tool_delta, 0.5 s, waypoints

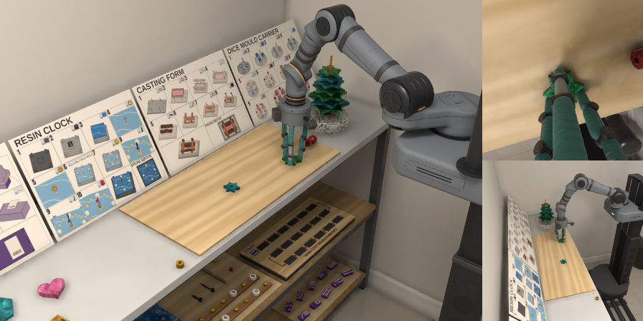R 174 1049 1744, 0 100 0, 26 0 97, 41. Base. Camera 1075, 0 52 85, 100 -1 0

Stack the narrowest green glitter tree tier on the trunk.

R491606344500500510494 B500500500
